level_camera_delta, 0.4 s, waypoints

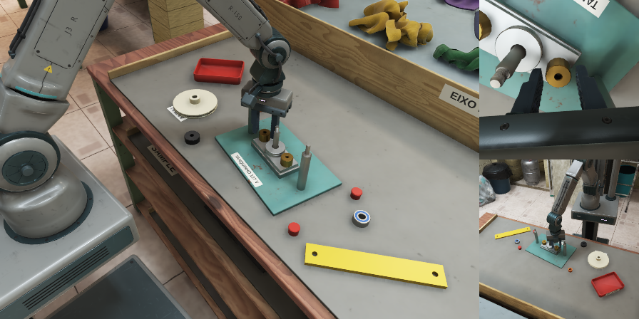R 64 587 699, 0 100 0, -91 0 42, 37. Base. Camera 661, 0 70 71, 100 0 0

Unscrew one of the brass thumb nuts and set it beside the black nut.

R501500499500500500466 B500500500
